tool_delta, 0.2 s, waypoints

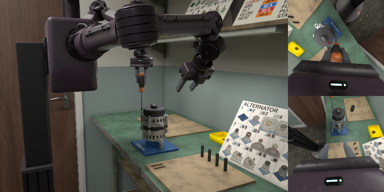R 158 127 920, -28 71 65, 92 0 40, 50. L -13 140 1270, 0 100 0, -93 0 36, 31. Base. Camera 494, 0 17 99, 100 0 0

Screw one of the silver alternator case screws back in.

R500500500 L499500500500500447492 B500500500
